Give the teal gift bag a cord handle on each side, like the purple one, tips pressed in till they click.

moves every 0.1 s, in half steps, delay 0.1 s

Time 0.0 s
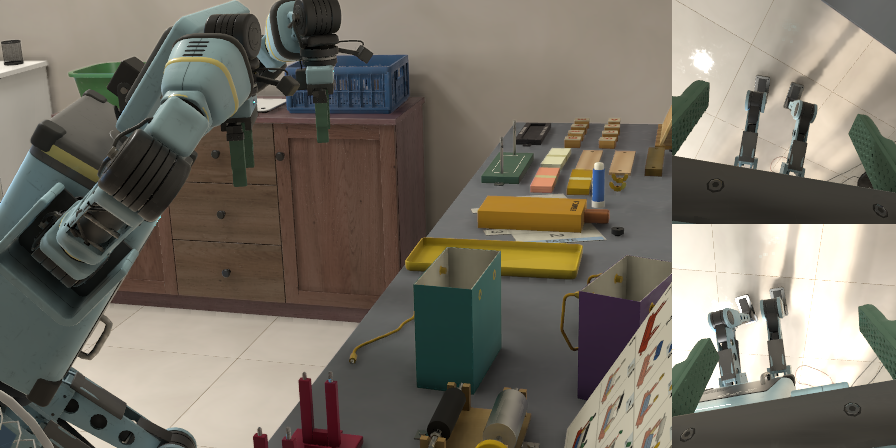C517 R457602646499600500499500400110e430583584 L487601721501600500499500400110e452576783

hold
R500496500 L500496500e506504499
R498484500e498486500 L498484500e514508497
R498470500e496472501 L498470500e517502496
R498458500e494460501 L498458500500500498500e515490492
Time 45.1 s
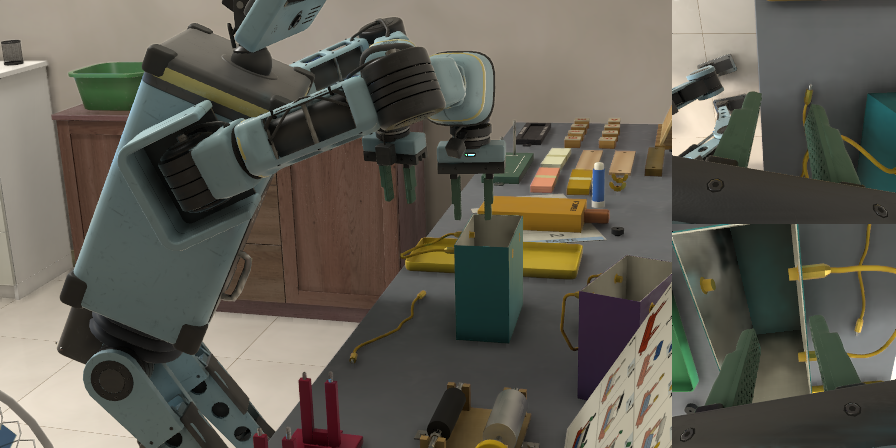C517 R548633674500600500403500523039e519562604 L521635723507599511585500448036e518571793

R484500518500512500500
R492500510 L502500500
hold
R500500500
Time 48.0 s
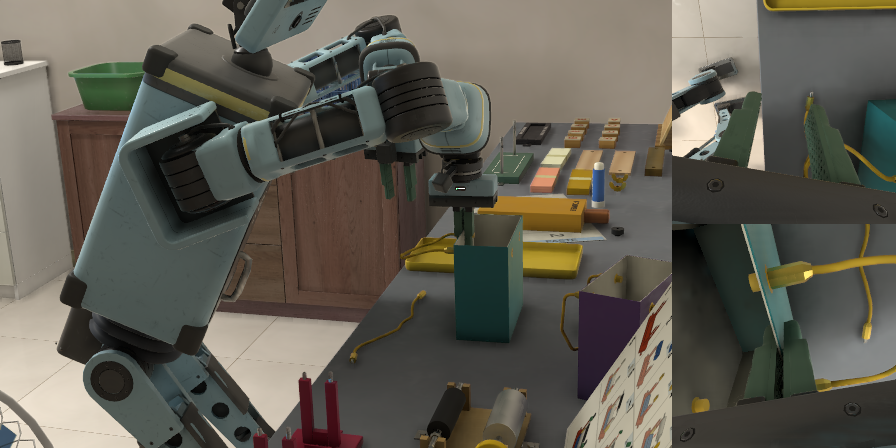C517 R546648676500600500404500528002e522568608 L522635724507599512585500448036e517570793

R504438493500488500500
R507420486500474500500
R512406481500456500500
R513400476500440500500
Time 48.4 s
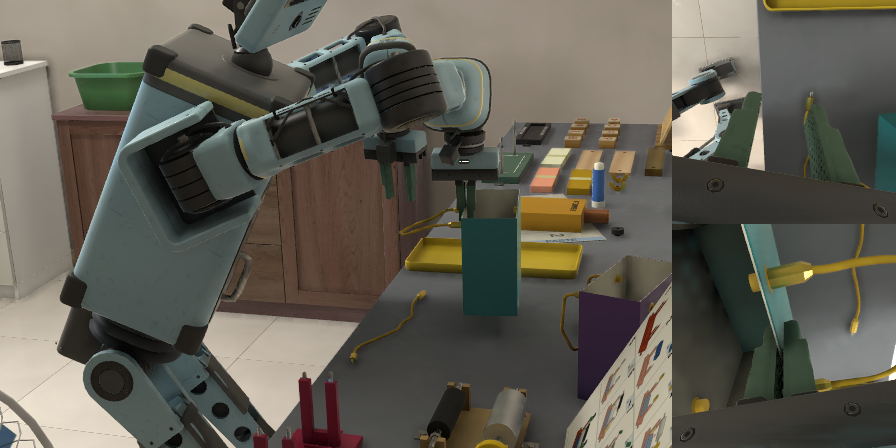C517 R547634674500600500401500515002e519563605 L522635724507599512585500448036e517570793

R512402472500432500500e482472478
R514406472500428498500e483474481
R514420474500426498500e486480485
R512434474498424500500
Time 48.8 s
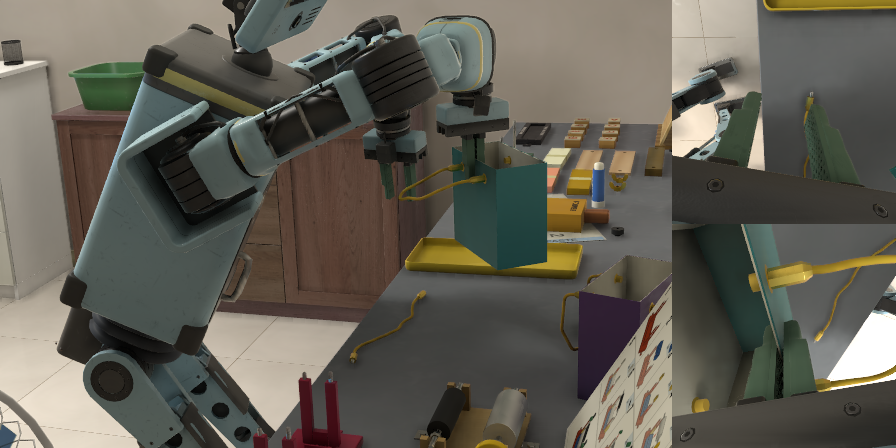C517 R550613668500600501407500464002e516558600 L522635724507599512585500448036e517570793

R513448476498424500500
R513456478500424500500 L500502498
R513466478500424500500 L502512491
R511472479500424498500 L506526482500498500500
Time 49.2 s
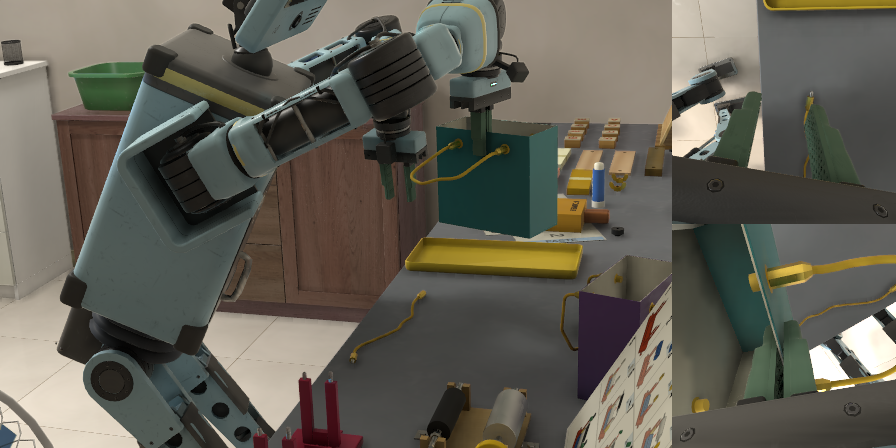C517 R553602663500600501441500419002e515557598 L522636724507599512585500448036e517570793

R511474479500424498500e498500492 L511548469500496500500
R513474478498424500500e497498495 L512564458500496500500
R511476479498424500500e499502496 L515574451500494500500
R511478479500424500500e501506494 L516578449500494500500
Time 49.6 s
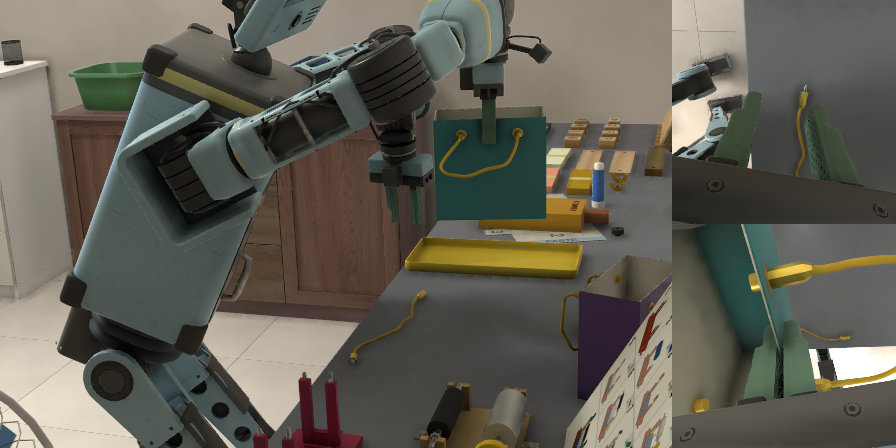C517 R556596658499600500502500400002e514558596 L525649715507599513587500451036e526577782

R511474479500424498500 L517574451498494500500
R511476479500428498500 L514566455
R509482486500442500500 L508550467500496498500
R506486490500458500500 L505532480
